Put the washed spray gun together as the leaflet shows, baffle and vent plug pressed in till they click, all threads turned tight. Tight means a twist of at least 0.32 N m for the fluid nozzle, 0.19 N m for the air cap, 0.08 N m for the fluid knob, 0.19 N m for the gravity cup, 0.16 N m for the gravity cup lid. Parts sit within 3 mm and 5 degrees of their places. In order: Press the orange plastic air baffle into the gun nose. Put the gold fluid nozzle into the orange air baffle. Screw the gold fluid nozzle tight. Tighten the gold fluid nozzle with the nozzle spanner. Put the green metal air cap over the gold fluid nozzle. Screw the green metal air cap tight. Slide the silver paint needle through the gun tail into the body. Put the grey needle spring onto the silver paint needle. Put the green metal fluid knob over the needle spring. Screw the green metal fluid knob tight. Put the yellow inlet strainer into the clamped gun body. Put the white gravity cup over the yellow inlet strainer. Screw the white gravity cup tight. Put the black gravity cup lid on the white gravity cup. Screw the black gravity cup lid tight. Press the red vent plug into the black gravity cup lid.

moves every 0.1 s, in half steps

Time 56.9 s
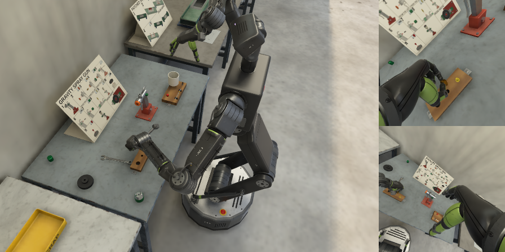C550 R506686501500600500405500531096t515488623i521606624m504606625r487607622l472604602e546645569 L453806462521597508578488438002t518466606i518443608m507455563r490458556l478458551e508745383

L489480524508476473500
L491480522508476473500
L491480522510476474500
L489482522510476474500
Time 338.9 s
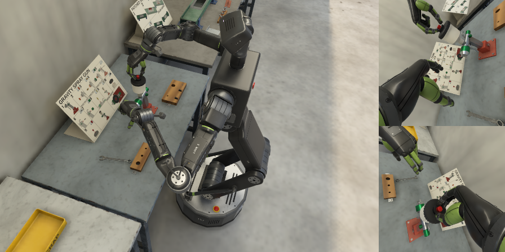C550 R449735524500600500411501455019t514530624i523565625m505564625r490542557l478541552e511713594 L441755470457589514529529409088t516505625i524402626m506402625r490459566l479461560e504734377

R502496501t501499500i501502500r500498507l501498505
R504492501i500499500l500500503
R504482501i500498500m500499500r500500504l500500503
R507472504t500499500i500499500m500499500r500500502
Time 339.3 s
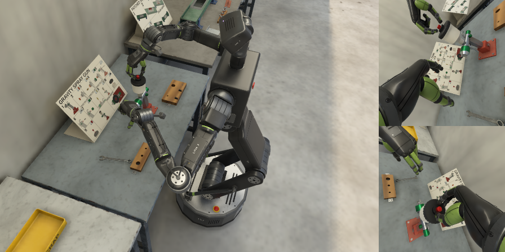C550 R448734524501600500411501455023t515528624i523566625m506567625r490540564l478539557e511713594 L441755470457589514529529409088t516505625i524402626m506402625r490459566l479461560e504734377

R518466511i500501500r500500502l501500502
R531464522t500496500i500503500m500502500
R551468533
R566476544t500495500i500505500m500505500
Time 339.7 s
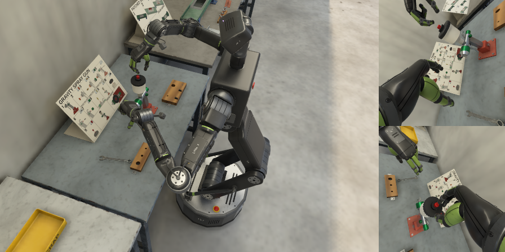C550 R453728527500600500411500455027t515526624i523568625m506568625r490541566l479539559e514710598 L441755470457589514529529409088t516505625i524402626m506402625r490459566l479461560e504734377

R577482549
R581484551t500496500i500504500m500504500
R577486549
R567488542t500497500i500502500m500502500
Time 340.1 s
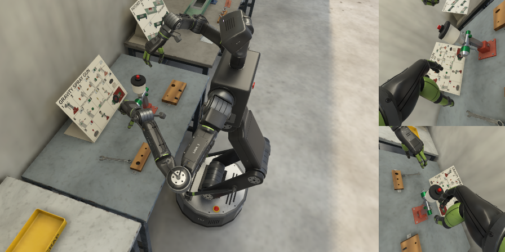C550 R469724537500600500411500455036t515521624i523573625m506572625r490541566l479539559e526710609 L441754470457589514529529409088t516505625i524402626m506402625r490459566l479461560e504734377

R549492531
R532494520
R516496511
hold
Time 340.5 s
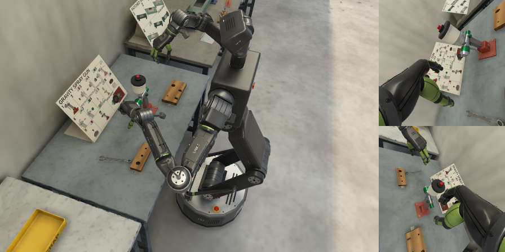C550 R479723543500600500411500455040t515519624i524574625m506574625r490541566l479539559e532710614 L441754470457589514529529409088t516505625i524402626m506402625r490459566l479461560e504734377

hold
hold
hold
hold
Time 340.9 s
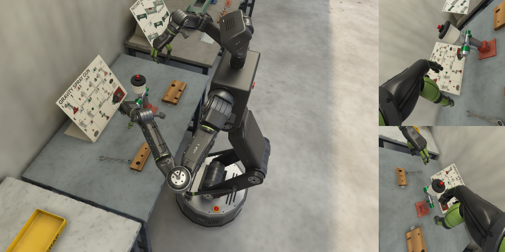C550 R478723543500600500411501455040t515519624i524574625m506574625r490541566l479539559e532710614 L441755470457589514529529409088t516505625i524402626m506402625r490459566l479461560e504734377

hold
hold
hold
hold
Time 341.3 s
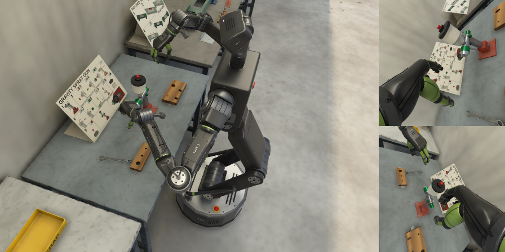C550 R478723543500600500411501455040t515519624i524574625m506574625r490541566l479539559e532710614 L441755470457589514529529409088t516505625i524402626m506402625r490459566l479461560e504734377

hold
R504498501
done
